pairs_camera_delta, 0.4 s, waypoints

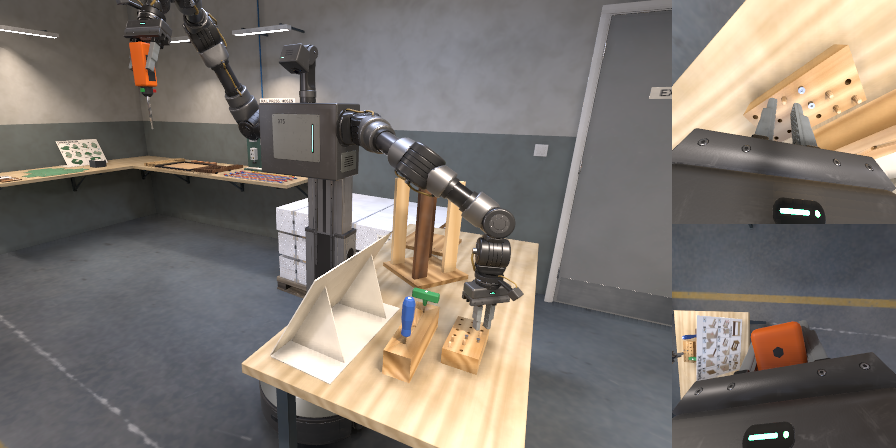R -515 -418 980, -12 98 -13, -97 -9 24, 42. L 392 269 993, -1 95 30, -98 6 -20, 21. Base. Camera 636, 1 -95 -30

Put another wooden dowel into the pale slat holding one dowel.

R: position x=+1 y=-1 z=+0 grip=-10 | L: position x=+1 y=+20 z=+6 rotation rx=-0.6 ry=+0.1 rz=-0.2 | base forward=+0 left=+0 turn_left=+0.0
